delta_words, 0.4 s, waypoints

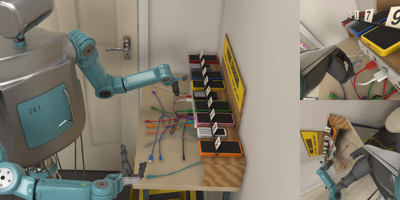R -53 871 932, 8 -21 98, 58 80 12, 96, tips 15 -12 123, 21 106 124, 4 106 125. L 146 997 1525, 31 95 -1, -4 0 -100, 0, tips 18 -39 106, 19 -53 109, 7 -45 63. Base. Camera 1072, 0 56 83, 100 0 0

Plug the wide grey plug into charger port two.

R right 0t500500500 L left 37 up 10 near 22 tipaway 1 cw 15 tipleft 1 open 1t503484490i504517487m500500501 B500500500
